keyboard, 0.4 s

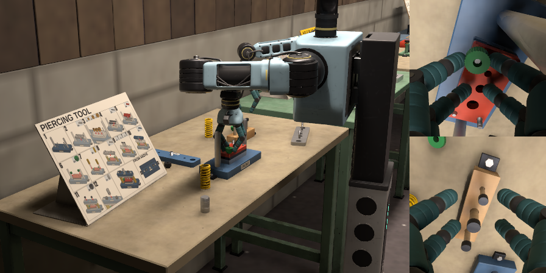R 156 546 2107, 0 100 0, 97 0 -26, 38, tips 19 -27 131, 19 27 131, -19 27 131, -19 -27 131. L 79 583 1739, 0 100 -1, -98 0 22, 20, tips 19 18 131, 19 -19 131, -19 -14 130, -19 13 130. Base. Camera 665, 0 30 95, 100 1 0

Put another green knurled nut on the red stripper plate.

L> d10 s10 e45 l1 x16 thumb 0 -1 0 index 0 3 -2 middle 0 2 -1 ring 0 -2 -1
